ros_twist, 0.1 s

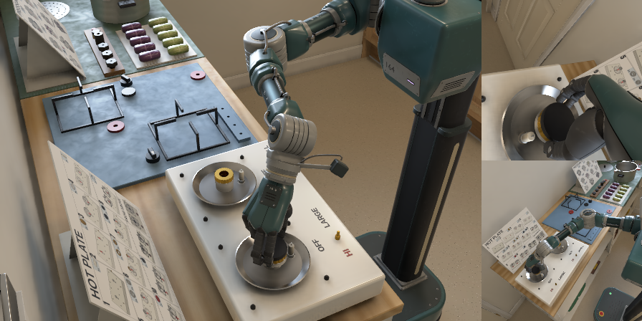R 577 257 986, 0 0 -100, 80 60 0, 58, tips 15 10 124, 24 82 125, 6 83 125, -10 43 56, -22 42 51. Base. Camera 906 834 1767, -32 -69 -65, -90 43 -2

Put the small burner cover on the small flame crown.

twist: {linear: {x: -0.001, y: -0.001, z: 0.004}, angular: {x: 0.00, y: 0.00, z: 0.00}}
gripper: {position: 0.068}
thumb: {thumb_x: 0.000, thumb_y: 0.000, thumb_z: 0.000}
index: {index_x: 0.000, index_y: 0.000, index_z: 0.000}
middle: {middle_x: 0.000, middle_y: 0.000, middle_z: 0.000}
ring: {ring_x: 0.000, ring_y: -0.006, ring_z: 0.022}
little: {little_x: 0.000, little_y: -0.001, little_z: 0.016}
cmd_vel: {linear: {x: 0.000, y: 0.000}, angular: {z: 0.00}}
